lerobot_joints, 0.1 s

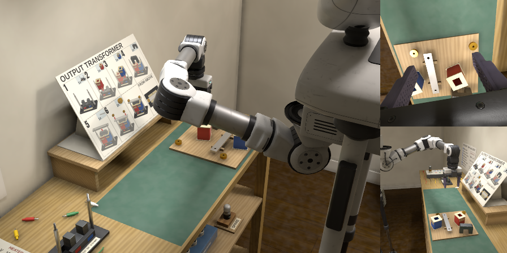R joints -27 110 88 103 71 88 9, 681 -218 214, 1 1 -100, 100 9 1, 81. Torso joints 660. Base. Camera 16 1046 1016, 40 -75 -52, -88 -47 0
{"j1.pos": -26.8, "j2.pos": 109.5, "j3.pos": 88.2, "j4.pos": 102.6, "j5.pos": 71.1, "j6.pos": 87.6, "j7.pos": 8.9, "grip.pos": 74, "t1.pos": 659.9, "forward.pos": 0.0, "left.pos": 0.0, "turn_left.pos": 0.0}

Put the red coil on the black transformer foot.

{"j1.pos": -18.9, "j2.pos": 109.5, "j3.pos": 93.2, "j4.pos": 97.3, "j5.pos": 71.7, "j6.pos": 84.6, "j7.pos": -20.9, "grip.pos": 71, "t1.pos": 659.6, "forward.pos": -0.1, "left.pos": 0.2, "turn_left.pos": 0.0}
